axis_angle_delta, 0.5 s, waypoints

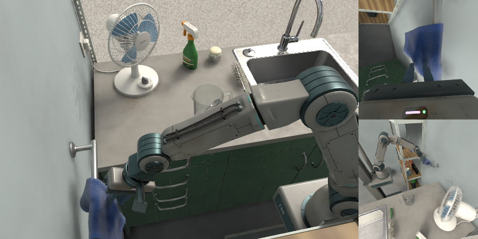R 681 -108 227, 51 0 -86, 86 1 51, 22. Camera 581 238 948, -13 -62 -77, -98 19 0

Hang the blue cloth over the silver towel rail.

position: -5.1 0.0 5.6; rotation: 0.01 1.00 0.00 9.7; gripper: 6.0
